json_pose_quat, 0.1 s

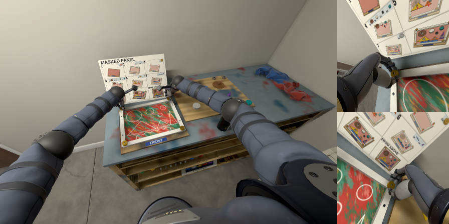R 731 -213 917, -1 1 -100, 100 4 -1, 17, tips 13 32 124, 25 64 125, 6 63 124, -10 40 61, -21 40 55. L 731 106 919, 0 0 -100, -93 -38 0, 17, tips 18 -31 124, 23 -62 124, 6 -63 124, -10 -40 61, -21 -40 55. Base. Head -17 49. Camera 125 -25 1499, 63 -19 -76, -29 -96 0
{"right": {"position": [0.731, -0.213, 0.917], "rotation": [0.005, -0.692, -0.722, 0.001], "gripper": 0.017, "thumb": [0.013, 0.032, 0.124], "index": [0.025, 0.064, 0.125], "middle": [0.006, 0.063, 0.124], "ring": [-0.010, 0.040, 0.061], "little": [-0.021, 0.040, 0.055]}, "left": {"position": [0.731, 0.106, 0.919], "rotation": [0.000, -0.830, 0.557, 0.001], "gripper": 0.017, "thumb": [0.018, -0.031, 0.124], "index": [0.023, -0.062, 0.124], "middle": [0.006, -0.063, 0.124], "ring": [-0.010, -0.040, 0.061], "little": [-0.021, -0.040, 0.055]}, "base": [0.000, 0.000, 0.000], "head": [-0.296, 0.855]}

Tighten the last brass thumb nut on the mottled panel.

{"right": {"position": [0.731, -0.213, 0.919], "rotation": [-0.001, -0.818, -0.575, 0.002], "gripper": 0.001, "thumb": [0.016, 0.052, 0.116], "index": [0.022, 0.052, 0.121], "middle": [0.006, 0.054, 0.120], "ring": [-0.010, 0.041, 0.059], "little": [-0.020, 0.040, 0.054]}, "left": {"position": [0.732, 0.107, 0.919], "rotation": [0.000, -0.708, 0.706, 0.002], "gripper": 0.000, "thumb": [0.017, -0.055, 0.114], "index": [0.022, -0.051, 0.121], "middle": [0.006, -0.051, 0.119], "ring": [-0.010, -0.040, 0.059], "little": [-0.021, -0.040, 0.053]}, "head": [-0.298, 0.855]}
